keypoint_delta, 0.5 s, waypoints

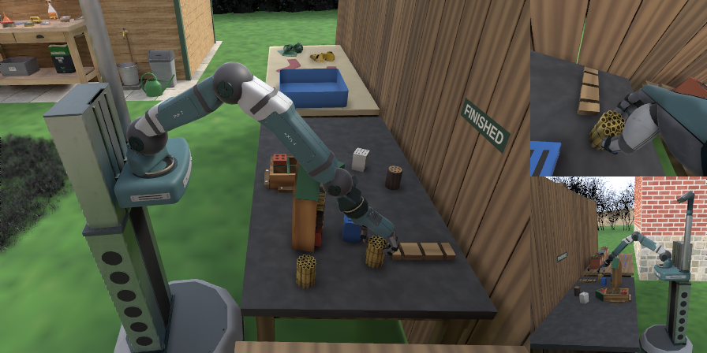R 293 702 707, 12 98 17, 82 0 -57, 46, tips 15 15 124, 22 77 126, 4 75 125. Base. Camera 1599, -2 55 83, 100 3 0

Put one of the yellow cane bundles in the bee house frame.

R543421640496500487483500524t500507499i499494500m500498500 B500500500
